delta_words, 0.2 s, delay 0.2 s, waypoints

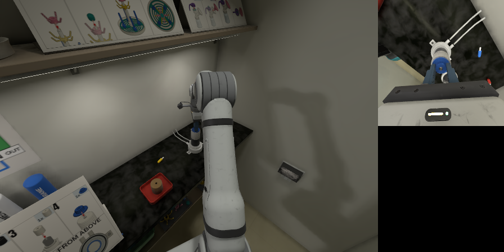R 40 555 701, 0 100 0, -11 0 99, 26. Base. Camera 726, 0 61 79, 100 0 0

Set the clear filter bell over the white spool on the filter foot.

R up 1 cw 1 open 16 B500500500
